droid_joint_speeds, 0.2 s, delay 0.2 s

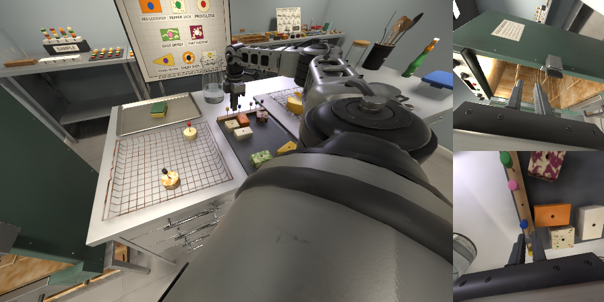R joints 82 75 -88 64 -89 83 112, 424 -574 72, 0 0 -100, -85 53 0, 13. L joints 6 63 -57 141 124 69 5, 398 215 140, 100 0 0, 0 0 -100, 22. Torso joints 474. Base. Head -54 48. Camera 87 -63 445, 40 -54 -74, -80 -59 0

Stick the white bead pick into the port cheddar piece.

[0.25, 0.02, 0.14, 0.04, -0.10, 0.37, 0.02, 0.91, 0.00, 0.00, 0.00, 0.00, 0.00, 0.00, 0.00, 0.80, 0.000, 0.000, 0.000, 0.00, 0.00, 0.00]
